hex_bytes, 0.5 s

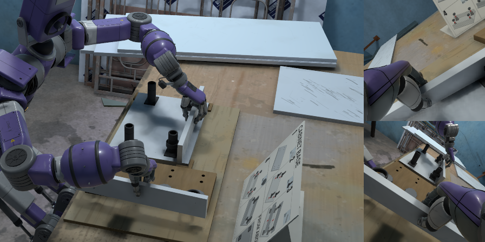R -73 1058 1254, 0 100 0, 27 0 96, 12, tips 15 34 124, 24 60 125, 6 60 126, -10 41 58. L 87 1085 1678, -1 100 0, -99 -1 17, 16, tips 14 -29 125, 24 -59 126, 6 -60 126, -10 -43 56. Base. Camera 1941, 3 55 84, 100 -5 0

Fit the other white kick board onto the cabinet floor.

9A6C6362D8057F2BE4FFE80080080080080080080080080080080C7EC6B1876517813800A2D8068098E37F57FF6F27F48017017FC80081D85E800800800
